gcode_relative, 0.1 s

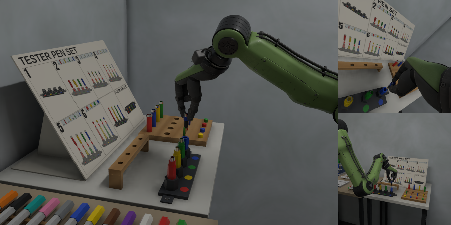R 461 -313 975, 3 -3 -100, 82 -57 4, 3, tips 15 34 124, 16 58 126, 6 45 63, -11 43 56. Camera 269 366 1208, 31 -90 -31, -94 -34 3

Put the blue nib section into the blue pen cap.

G91 G1 X1.3 Y0.3 Z-1.2 A0.0 B0.0 C0.0 S0.4
